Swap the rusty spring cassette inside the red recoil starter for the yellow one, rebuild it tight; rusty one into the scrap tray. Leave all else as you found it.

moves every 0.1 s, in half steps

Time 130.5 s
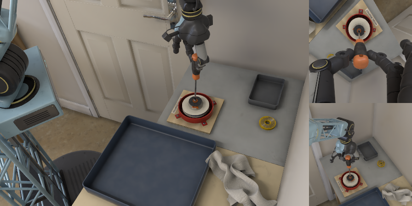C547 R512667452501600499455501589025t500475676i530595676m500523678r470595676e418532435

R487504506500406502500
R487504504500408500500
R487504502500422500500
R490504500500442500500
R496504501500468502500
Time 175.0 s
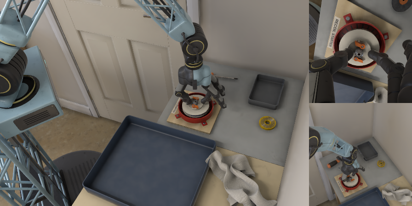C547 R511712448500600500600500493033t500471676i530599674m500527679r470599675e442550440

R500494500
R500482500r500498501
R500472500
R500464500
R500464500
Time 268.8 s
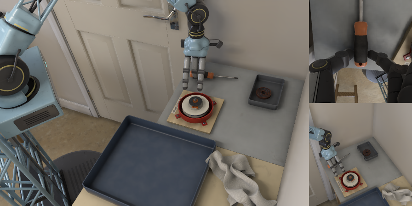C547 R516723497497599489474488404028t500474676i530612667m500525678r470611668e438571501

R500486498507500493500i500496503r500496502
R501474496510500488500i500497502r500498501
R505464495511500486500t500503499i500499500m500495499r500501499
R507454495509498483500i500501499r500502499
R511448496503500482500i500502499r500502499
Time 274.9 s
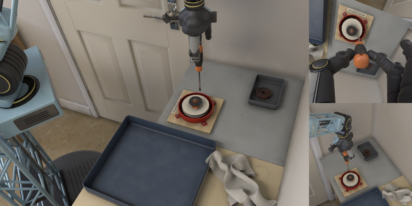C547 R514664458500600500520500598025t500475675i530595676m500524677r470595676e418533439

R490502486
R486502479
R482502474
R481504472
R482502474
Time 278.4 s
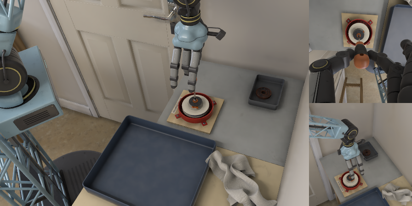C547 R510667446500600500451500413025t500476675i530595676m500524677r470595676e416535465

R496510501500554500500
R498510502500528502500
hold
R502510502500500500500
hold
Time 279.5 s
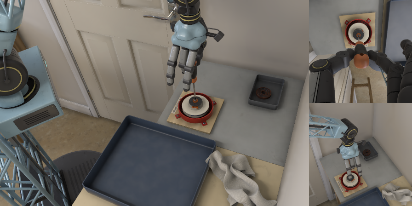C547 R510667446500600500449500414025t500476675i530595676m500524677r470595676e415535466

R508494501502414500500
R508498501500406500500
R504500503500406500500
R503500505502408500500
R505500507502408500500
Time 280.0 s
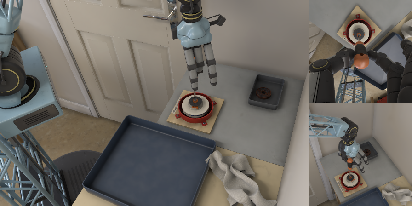C547 R511666447500600500530500405025t500476675i530595676m500524677r470595676e416533458

R503498507500408500500
R501498506500408500500
R501498506500408500500
R501500506500408500500
R499500508500408500500
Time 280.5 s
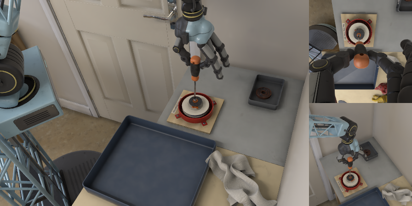C547 R512666448500600500592500460025t500476675i530595676m500524677r470595676e416532451

R497498507500408502500
R495498505500408502500
R495500505502408500500
R493500503502408500500
R493498503500408500500
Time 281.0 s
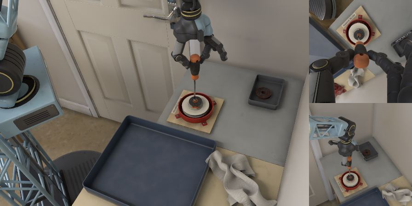C547 R511666450500600500590500544025t500476675i530595676m500524677r470595676e415531444

R493498503500408500500
R494498501500410500500
R494498499500410500500
R494500499500412502500
R492500499500412502500
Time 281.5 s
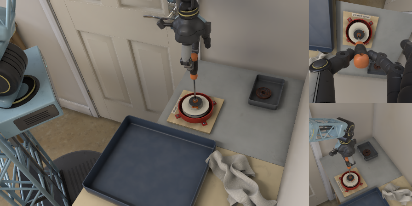C547 R509665450500600500527500596025t500476675i530595676m500524677r470595676e415531438

R493500497500412500500
R495498495500410500500
R495498495500410500500
R497500493500412500500
R497500493502412500500
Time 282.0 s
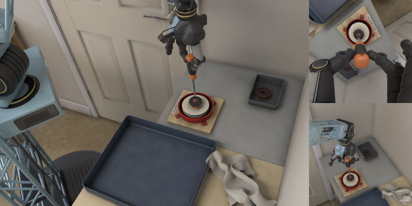C547 R508665449500600500448500585025t500476675i530595676m500524677r470595676e414530431

R497500493500418500500
R499500496500432500500
R498498498500450500500
R500498498500476500500
R500500498500494500500
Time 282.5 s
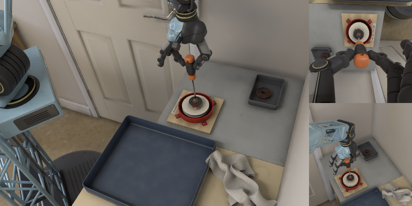C547 R507665448500600500411500546025t500476675i530595676m500524677r470595676e414531426

hold
R500498500500500500500
hold
R500500500
R498502502
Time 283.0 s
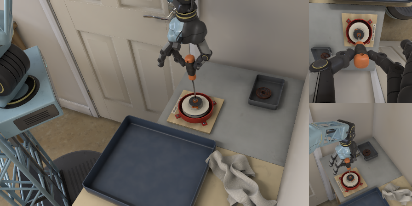C547 R507665448500600500411500546025t500476675i530595676m500524677r470595676e414531426

R498504502
R498508500
R498512500
R500512500500504500500
R500510502500514500500
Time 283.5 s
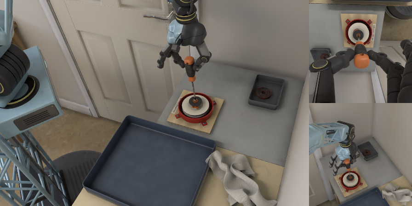C547 R507667448500600500412500548025t500476675i530595676m500524677r470595676e415531426

R501512504500534500500
R501512504500552500500
R501510506500566500500
R503510507500578500500
R505510507500586500500
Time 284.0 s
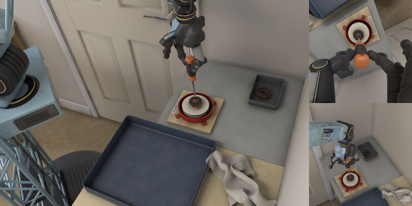C547 R508667449501600500451500587025t500476675i530595676m500524677r470595676e415531431

R505510507500590500500
R505510505500592500500
R507510505502592500500
R507510503502592500500
R508510501500592502500
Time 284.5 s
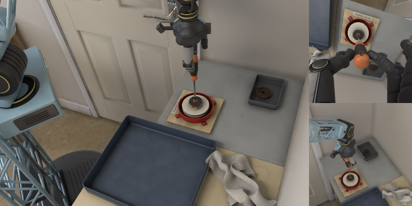C547 R509667451501600500532499595025t500476675i530595676m500524677r470595676e416531438

R508510501500592502500
R508510500500592500500
R507510497500592500500
R507510497500594500500
R507510495500594500500
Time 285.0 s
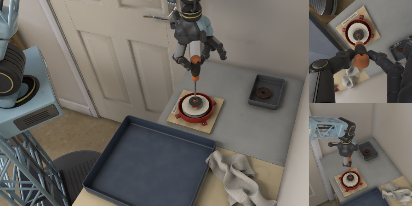C547 R512668450500600500592500538025t500476675i530595676m500524677r470595676e417532445

R505510493500596500500
R503510493500596500500
R503510493500596500500
R501510492500596500500
R500510492498596500500e503508537
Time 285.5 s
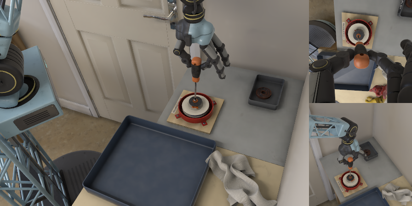C547 R513668448500600500588500453025t500476675i530595676m500524677r470595676e418533452

R498510491498596500500e503508537
R495510493500596500500e502508533
R496510491500596500500
R495510493500596500500
R493510495500596500500
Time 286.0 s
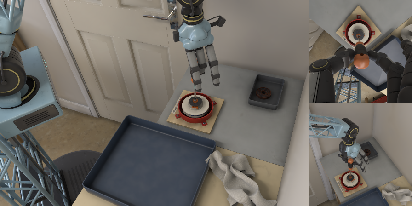C547 R512668446500600500520500402025t500476675i530595676m500524677r470595676e417535460

R491510496500596500500
R490510498498596500500
R490510500498592500500
R492510500500578500500
R494510499500560500500
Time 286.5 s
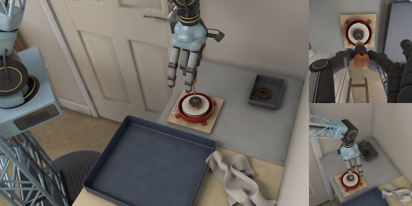C547 R510668445500600500445500417025t500476675i530595676m500524677r470595676e416536468

R498510502500536502500
hold
hold
hold
R500504500
R500500500500496500500
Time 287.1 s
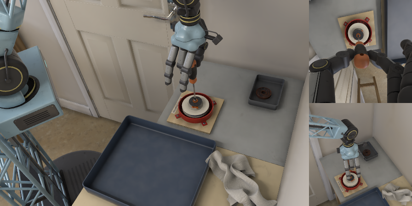C547 R510668446499600500437500423025t500476675i530595676m500524677r470595676e416537470

R500494500500484500500
R502488500500466500500
R506488501500438500500
R508494501500416500500
R510498502500408500500
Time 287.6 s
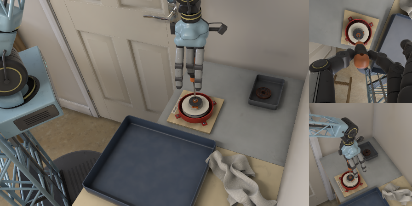C547 R511666446500600500483500401025t500476675i530595676m500524677r470595676e415535465

R507498503502406500500
R505498505502406502500
R505500505500408500500
R505500507500408500500
R503498507500406500500
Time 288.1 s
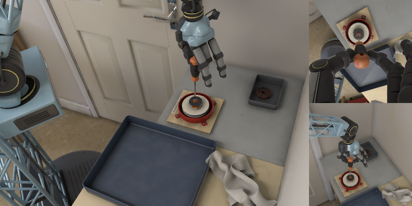C547 R512666447500600500564500423025t500476675i530595676m500524677r470595676e416533457

R503498507502406500500
R500498508502408500500
R498500510500408500500
R496500509500406500500
R497500507500406502500
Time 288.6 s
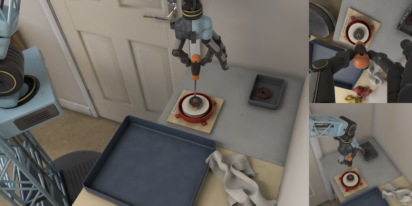C547 R512666450500600500600500500025t500476675i530595676m500524677r470595676e416532450

R495498505500408502500
R495498505500408500500
R493498505502410500500
R491500502502410500500
R492500500500410500500
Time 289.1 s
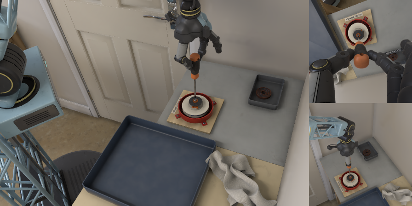C547 R510665451500600500566500575025t500476675i530595676m500524677r470595676e415531443

R490498500500410500500
R490498500500412500500
R492500499500412500500
R493500497500410502500
R493500495500410502500
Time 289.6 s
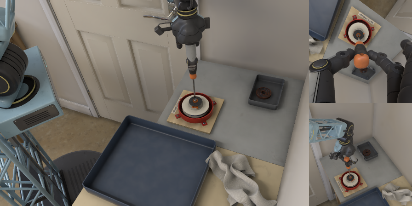C547 R508665450500600500489500599025t500476675i530595676m500524677r470595676e414530437

R495500495500410500500
R495498493500410500500
R495498493500412500500
R498500491500416500500
R497500493500428500500
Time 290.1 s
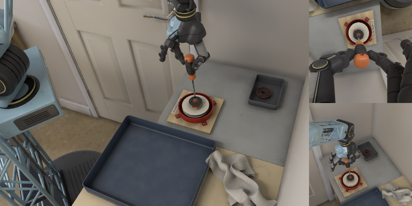C547 R507665448500600500421500561025t500476675i530595676m500524677r470595676e413530430

R499498496500448500500t500523491m500463482
R500498498500472500500
hold
R500500500
hold
hold
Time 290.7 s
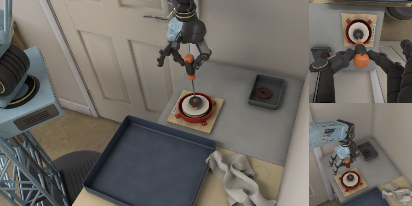C547 R507665448500600500411500545025t500475675i530595676m500524677r470595676e413530428

R500502500
R500504500
R500508500
R500510500
R500512500500506500500
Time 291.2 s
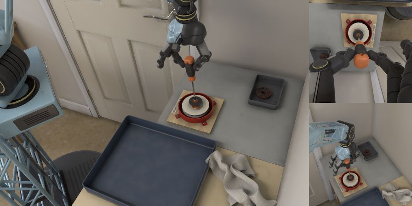C547 R507667448500600500411500546025t500475675i530595676m500524677r470595676e414531428

R500510502500518500500
R499506504500538500500
R501508504500556500500
R503506507500570500500
R503506507500580500500
